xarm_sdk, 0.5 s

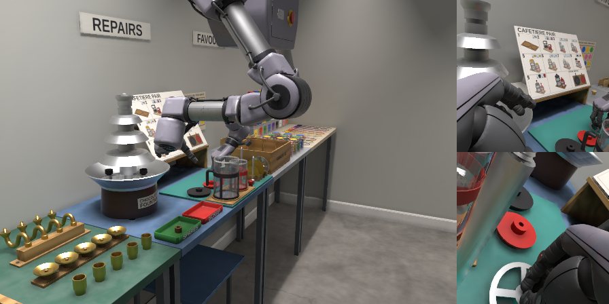R 291 -370 35, 0 0 -100, 50 87 0, 3, tips 15 39 124, 21 55 125, 5 59 125, -11 40 62, -27 38 57. L 200 82 241, -6 -73 -68, -92 31 -25, 96, tips 15 11 123, 26 -103 125, 5 -104 125, -16 -104 122, -40 -101 104. Base. Camera -425 1047 513, 42 -88 -23, -90 -44 1
right.set_servo_cartesian([290.8, -370.2, 34.6, -179.9, -0.2, 150.0])
right.set_gripper_position(25)
right.move_thumb(14.6, 39.3, 124.2)
right.move_index(21.1, 54.8, 125.3)
right.move_middle(5.0, 59.4, 124.6)
right.move_ring(-11.4, 40.3, 61.5)
right.move_little(-27.1, 37.5, 56.6)
left.set_servo_cartesian([200.3, 82.3, 241.3, -159.6, -43.5, -123.1])
left.set_gripper_position(850)
left.move_thumb(15.1, 10.8, 123.4)
left.move_index(25.6, -102.6, 125.4)
left.move_middle(5.0, -104.2, 125.3)
left.move_ring(-15.9, -104.2, 121.7)
left.move_little(-39.6, -101.3, 103.6)
base.move(0.0, 0.0, 0.0)

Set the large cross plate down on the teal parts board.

right.set_servo_cartesian([341.9, -341.7, 54.1, -179.9, -0.3, 150.1])
right.set_gripper_position(0)
right.move_thumb(15.0, 43.2, 122.8)
right.move_index(21.0, 52.3, 124.3)
right.move_middle(5.0, 59.8, 124.6)
right.move_ring(-11.4, 41.1, 61.1)
right.move_little(-27.1, 38.6, 55.0)
left.set_servo_cartesian([200.3, 82.4, 241.3, -159.6, -43.5, -123.1])
left.move_thumb(15.2, 10.9, 124.1)
left.move_index(25.8, -104.4, 125.5)
left.move_middle(5.0, -104.4, 125.3)
left.move_ring(-16.0, -104.3, 121.7)
left.move_little(-39.4, -101.6, 103.9)
base.move(0.0, 0.1, 0.0)
